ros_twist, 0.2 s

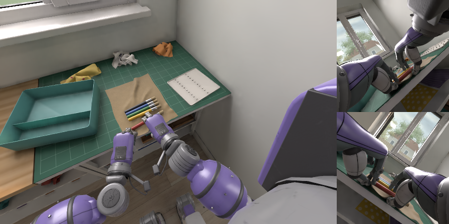R 413 -55 26, 60 10 -79, 78 14 61, 24, tips 15 27 124, 24 67 125, 6 66 125, -10 40 66. L 395 16 30, 66 -24 -71, -67 24 -70, 0, tips 15 -36 124, 24 -46 124, 5 -44 124, -10 -43 56. Base. Head -23 56. Camera 152 -28 499, 51 -22 -83, -40 -92 0

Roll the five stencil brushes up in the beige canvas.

right_twist: {linear: {x: 0.000, y: 0.000, z: 0.000}, angular: {x: 0.00, y: 0.00, z: 0.00}}
right_gripper: {position: 0.024}
right_thumb: {thumb_x: 0.000, thumb_y: 0.000, thumb_z: 0.000}
right_index: {index_x: 0.000, index_y: 0.000, index_z: 0.000}
right_middle: {middle_x: 0.000, middle_y: 0.000, middle_z: 0.000}
right_ring: {ring_x: 0.000, ring_y: 0.000, ring_z: 0.000}
left_twist: {linear: {x: 0.000, y: 0.000, z: 0.000}, angular: {x: 0.00, y: 0.00, z: 0.00}}
left_gripper: {position: 0.000}
left_thumb: {thumb_x: 0.000, thumb_y: 0.000, thumb_z: 0.000}
left_index: {index_x: 0.000, index_y: 0.000, index_z: 0.000}
left_middle: {middle_x: 0.000, middle_y: 0.000, middle_z: 0.000}
left_ring: {ring_x: 0.000, ring_y: 0.000, ring_z: 0.000}
cmd_vel: {linear: {x: 0.000, y: 0.000}, angular: {z: 0.00}}
head: {pan: 0.00, tilt: 0.00}
